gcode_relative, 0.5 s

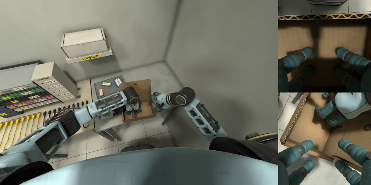R 384 -130 928, 34 45 -83, 70 47 54, 37, tips 19 -25 131, 19 28 132, -19 25 131, -19 -25 131. L 391 2 818, 0 0 -100, -4 100 0, 34, tips 18 25 131, 19 -26 131, -19 -25 131, -19 25 131. Base. Head -7 57. Camera 118 -9 1480, 54 -6 -84, -12 -99 0

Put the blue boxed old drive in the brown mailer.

T1 G91 G1 X-2.2 Y-1.3 Z-0.2 A-0.9 B0.3 C1.0 S34.3
T1 M100 (index) 0.0 -2.9 -1.1
T2 G91 G1 X0.0 Y0.0 Z0.0 A0.0 B0.0 C0.0 S34.7
T2 M100 (thumb) -0.9 -0.2 0.1
T2 M100 (index) 0.0 1.2 0.5
T2 M100 (ring) 0.0 -1.3 -0.2
